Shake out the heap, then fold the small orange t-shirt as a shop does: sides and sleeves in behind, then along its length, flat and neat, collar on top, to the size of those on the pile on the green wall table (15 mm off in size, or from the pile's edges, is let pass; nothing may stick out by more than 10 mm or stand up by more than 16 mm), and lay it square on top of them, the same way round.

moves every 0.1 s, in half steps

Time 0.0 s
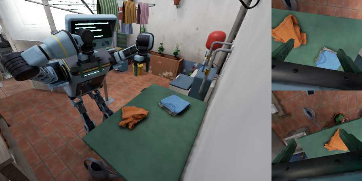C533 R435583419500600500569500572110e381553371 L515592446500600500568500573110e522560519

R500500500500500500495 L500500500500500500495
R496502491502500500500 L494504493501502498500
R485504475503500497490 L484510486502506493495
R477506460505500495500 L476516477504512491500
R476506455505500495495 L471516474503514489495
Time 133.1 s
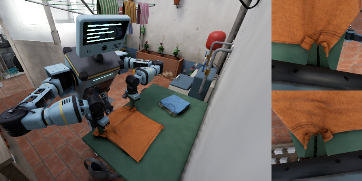C533 R453650365500600501586500448004e382598337 L499650423500600500432500574003e548594482

R500486498 L503486503
hold
L500500500
hold
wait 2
R500504498 L500504500
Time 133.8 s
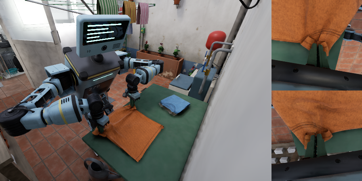C533 R453649365500600501586500448004e382597337 L499649424500600500432500574003e548593483

R500508498 L502508500
R499508496 L502510501
R499508496 L502510501
R500508498 L502510501
R500508498 L502510501
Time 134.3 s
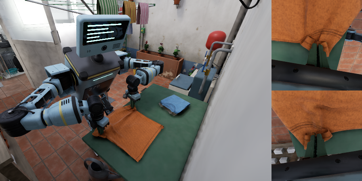C533 R453651364500600501586500448004e381598337 L500652424500600500432500574003e549595483

R500508498 L502508501
R500508498 L502508500
R500506498 L500506500
hold
hold
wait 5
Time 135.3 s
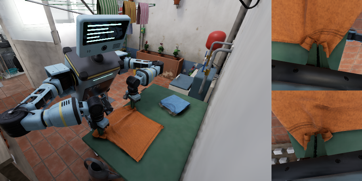C533 R453653364500600501586500448004e381599337 L500653424500600500432500574003e549595483

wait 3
R500502498 L502502501
R499504496 L502504501
R499506496 L502506501
R499506496 L504506501
R499504496 L504506501
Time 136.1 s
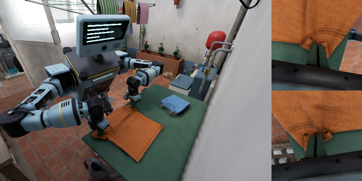C533 R453654363500600501586500448004e381600337 L501654424500600500432500574003e549596484

R499504496 L502506501
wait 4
L502500500
R500502500
R500504500 L500502500
L500504500
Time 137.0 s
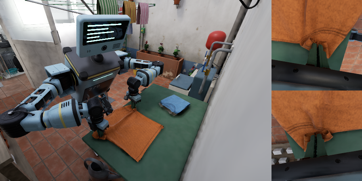C533 R453655363500600501586500448004e380600337 L501655424500600500432500574003e549597484

R500502500
R500502500 L500502500
R500504500 L500502500
R500504500498500500510 L500502500500500500510
R500502500498500500507 L500502500500500500507
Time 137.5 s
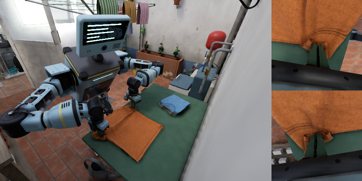C533 R453655363500600500586500448006e381600337 L501656424500600500432500574007e549597484

hold
R500498500
L500502500
hold
L500502500
hold
L500502500
hold
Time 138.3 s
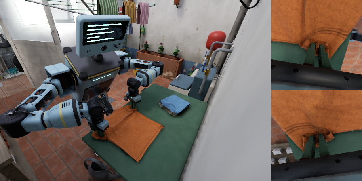C533 R453655363500600500586500448011e381600337 L501656424500600500432500574010e549597484

L500502500
hold
L500502500
hold
hold
hold
L500502500
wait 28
L500504500
L500502500
hold
hold
hold
R500500500500500500510 L500502500500500500511
hold
hold
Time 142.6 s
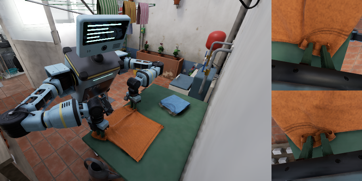C533 R453655363500600500586500448021e381600337 L501656424500600500432500574021e549597484

R500498500
R502496500500500500511 L500502500500500500511
hold
R500500500
hold
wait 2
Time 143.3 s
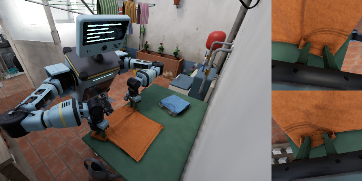C533 R453655363500600500586500448032e381600337 L501656424500600500432500574031e549597484

R500494500 L500492500
R500486500 L500482500
R500480500 L500476500
R502482501 L498478499
R509484510 L491482490
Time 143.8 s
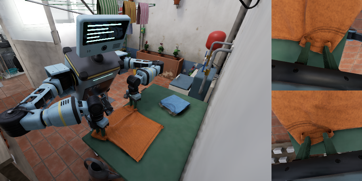C533 R453651363500600500586500448032e381599337 L500651424500600500432500574032e549595484

R514488521 L485486481
R515488527 L480488478
R515490525 L480490480
R510494514 L486494487
R503498505 L497498495
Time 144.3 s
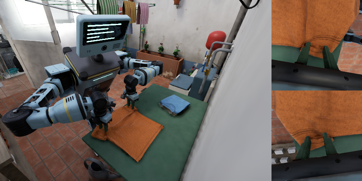C533 R456648368500600500586500448032e387598337 L496649419500600500432500574032e547594478

hold
R500500500
R500502500
R499510502 L496508499
R500518506 L491518496
R498522509 L489522497
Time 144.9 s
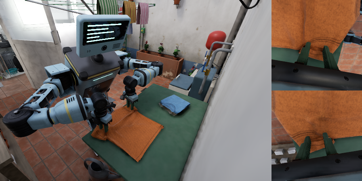C533 R456651369500600500586500448032e387599337 L495651419500600500432500574032e546595477

R498522509 L491520496
R499516504 L495516497
R500512500 L498512499
R500510500 L500510502
R500508500 L500508502
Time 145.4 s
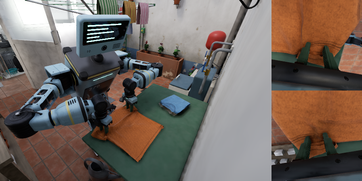C533 R456655370500600500586500448032e387601337 L494655419500600500432500574032e546597476

R500504500
L500502500
hold
hold
R496500493 L505500505
R492500486 L513500511
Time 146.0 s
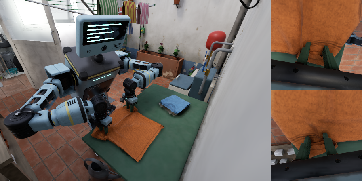C533 R455655369500600500586500448032e387601337 L495655419500600500432500574032e546598477

R489500482 L516500514
R489500482 L514500515
R491500482 L514502513
R491502482 L514502513
R492502484 L514500513
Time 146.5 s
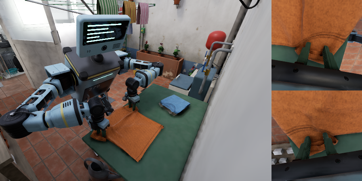C533 R453655364500600500586500448032e382601337 L499656423500600499432500574032e548598482

R492500484 L514500513
R489500482 L514500513
R489500482 L514500513e507494519
R492500484e485492500 L514500515e504492517
R492500484 L514500513
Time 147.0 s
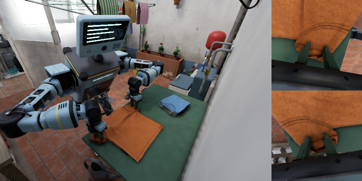C533 R450655360500600500586500448032e378601337 L503656427500600500432500574032e550597487

R493500489
R497500497 L502500501
hold
hold
hold
R496500493 L508500506
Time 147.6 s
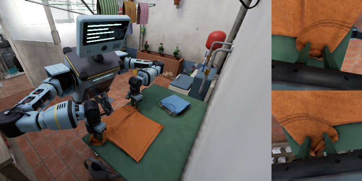C533 R450655359500600500586500448032e376600337 L504656428500600500432500574032e550597489

R494500483 L515500511
R491500480 L518500514
R491500480 L516500513
R491500482 L516500513
R491500482 L516500514
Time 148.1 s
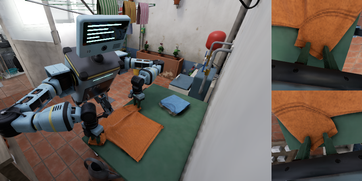C533 R447655354500600500586500448032e373600338 L508656431500600500432500574032e552597494

R491500480 L518500514
R493500479 L518500512
R493500481 L516500513
R491500482 L516500514
R491500480 L516500514
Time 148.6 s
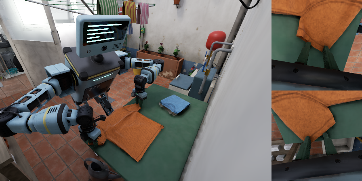C533 R445655348500600500586500448032e370600338 L513656435500600500432500574032e553597500

R491500480 L518500514
R491500482 L518500512
R494498483 L516498513
R495486487 L511486510
R498474492 L507474502
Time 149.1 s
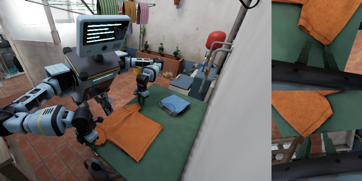C533 R443653344500600500586500448032e367600339 L516654438500600500432500574032e553597505

R502468501 L499470496
R507470511 L491470490e499476488
R508472516 L486472487e497478480
R510474514 L487474489
R506484509 L492484494
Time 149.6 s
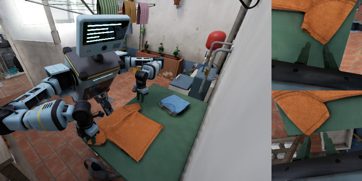C533 R445645347500600500586500448032e369597338 L514646435500600500432500574032e553592502

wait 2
R500500500 L500500500
hold
R502500501 B500500499
R507500502 B500500497
R511500503500498502500 B500500494
R515500502500496502500 B500500492
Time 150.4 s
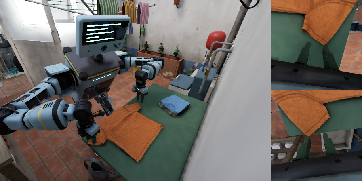C533 R445645347500600500585500448032e370597338 L514646434500600500433500574032e553592501

R519500503500496500500 B500500490
R522500507500494498500 B500500487
R525500508500494500500e522494496 B500500485
R529500509500494500500 B500500484
R535500509500494500500 B500500482
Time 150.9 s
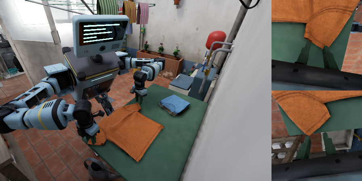C533 R445645347499600500586501448032e369596339 L511646429500600500437500577032e554592494

R537500509500492500500 B500500481
R537500509500492500500 B500500479
R538500511500492500500 B500500478
R540500512500490500500 B500500477
R542500512500490498500 B500500477
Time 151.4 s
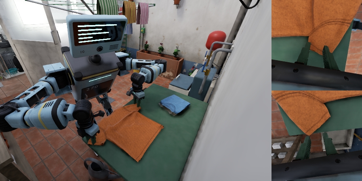C533 R445645347499600500586501448032e369596342 L507646422500600500443500582032e554592482

R544500511500492498500 B500500476
R545500513500490500500 B500500476
R543500514500490500500 B500500477
R542500512500492500500e541492500 B500500477
R542500510500492500500 B500500477
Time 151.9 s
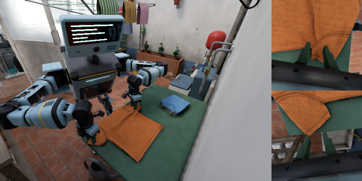C533 R445645347500600500585501448032e369596345 L502646414500600500450500586032e554592470

R540498510500492500500 B500500478
R536500511500492500500 B500500479
R535500509500492500500 B500500480
R533500508500492500500 B500500481
R529500509500492498500 B500500483
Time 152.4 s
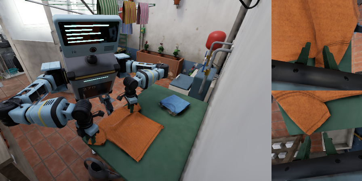C533 R444645347499600501585501448032e369596348 L496646407500600500457500590032e553592458

R527500508500494498500 B500500485
R522500507500496500500 B500500488
R520500505500496500500 B500500490
R516500504 B500500491
R511500501500498500500 B500500493
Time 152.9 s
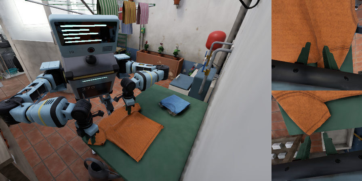C533 R444645347500600500585500447032e368596350 L492646403500600500462500592032e552592452

R507500502
B500500499
hold
hold
R500500500500492500500 L506498492500504498504
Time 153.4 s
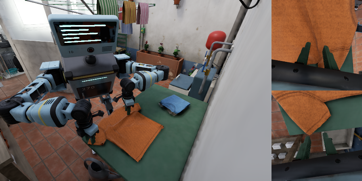C533 R444645347500600500585500447032e368596351 L492646402500600500462500593032e551592451

R500500502500486500500 L514496484500508498508
R502500501500482500500 L519494479500512498500
R502500501500478500500 L523492476499514496505
R502500501500476500500 L522492474499514494500
R500500502500476500500 L524494471499514496504
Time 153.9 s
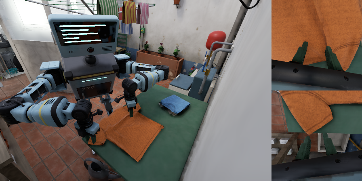C533 R444645347500600501593500463032e369596351 L497644397503600499472502596045e551591450

R500500502500474500500 L525494469501516496500
R502500501500472500500 L525494469500518494504
R503500503500470500500 L525494469499518494500
R503500503500468500500 L526496466499518494504
R503500503500466500500 L526496464499520494500
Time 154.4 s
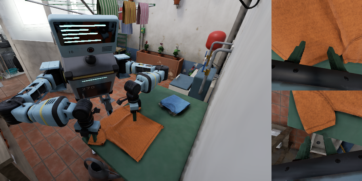C533 R445645348500600500599500490032e369596351 L504643388507600498488503599057e550591448

R502502501500468500500 L526498464499520494505
R502502501500466500500 L526498464499520494500e493492489
R503500503500466500500 L525500467499520494504e494490491
R501500504500464500500 L522500465498520492500
R503500503500464500497 L522502465498522492504
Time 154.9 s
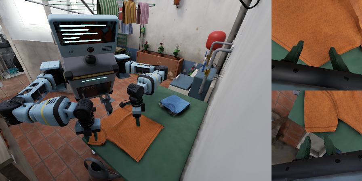C533 R445645349500600500598500522032e370596351 L510642379512599495508504600066e547589445

R502502501500464500500 L522506465499522494500
R503500503500466500500 L520506466499520494504
R503500503500466500500 L518506466499520494500
R503500503500464500500 L516506467499522494505
R500500502500466500500 L514508467499522494500
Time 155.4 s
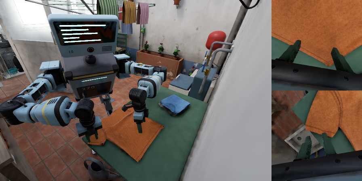C533 R446646349500600500585500553029e370597351 L516644370516598492528503596079e545590441

R501500504500466500500 L513510470499520494504
R503502503500468500500 L513510470499518494500
R503502503500468500500 L511510472499518494504
R502500501500470500500 L510512475499518494500
R500500502500470500500 L508512475499518494505
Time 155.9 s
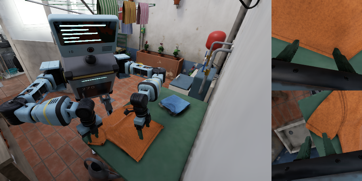C533 R447646350500600500565500576029e371597351 L519647362519597488545502589087e543592438

R500500502500472500500 L507512478499518494500
R500500502500474500500 L505512478499516494504
R502500501500476500500 L505512480499514496500
R502502501500478500500e500494500 L504510483499512496504
R500500502500482500500 L502510485499512496500
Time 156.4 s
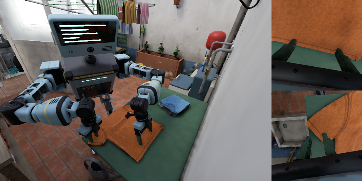C533 R447646350500600500545500589029e371597351 L521650357521596485557500582100e541593435

R500500502500484500500 L501510487500510498500
L500506492500506498500
L501502498
hold
hold
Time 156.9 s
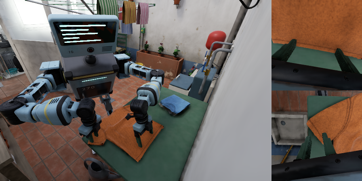C533 R447646351500600500539500592029e371597351 L521652355522596483561500579100e540594434

L500506500
L500514502
L502518501
L502514501
L500508502
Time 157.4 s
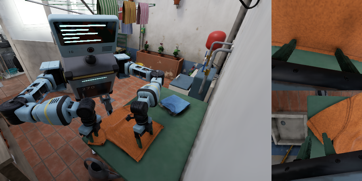C533 R447646351500600500539500592029e371597351 L521655355522596483561500579100e540595434

hold
hold
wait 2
L502502500
hold
L500504500
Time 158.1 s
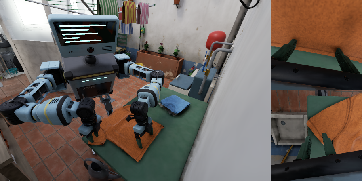C533 R447646351500600500539500592029e371597351 L521655355522596483561500579100e540596434

hold
L500502500
L502502500
L502504500
L501504498
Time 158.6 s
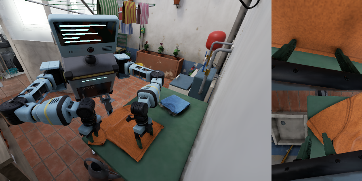C533 R447646351500600500539500592029e371597351 L521656355522596483561500579100e540596434

L505504495
L507502494
L507502494
L507502494
L505502495
